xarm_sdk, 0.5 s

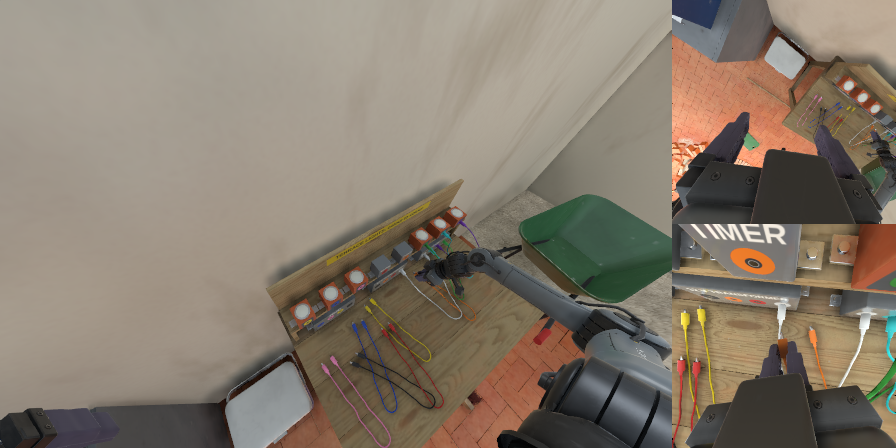R 341 -555 103, 38 9 -92, 25 -97 0, 12. L 321 210 652, 0 0 -100, 38 -92 0, 94. Base. Camera 221 -44 955, 50 -36 -79, -58 -81 0
right.set_servo_cartesian([340.6, -555.2, 102.8, 179.8, -22.9, 14.6])
right.set_gripper_position(113)
left.set_servo_cartesian([321.2, 210.0, 652.4, 179.7, -0.2, 22.5])
left.set_gripper_position(850)
base.move(0.0, 0.0, 0.0)

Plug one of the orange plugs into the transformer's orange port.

right.set_servo_cartesian([355.6, -459.2, 85.5, 180.0, -23.0, -0.5])
right.set_gripper_position(2)
left.set_servo_cartesian([321.2, 210.2, 652.6, 179.8, -0.2, 22.5])
base.move(0.0, 0.1, 0.0)
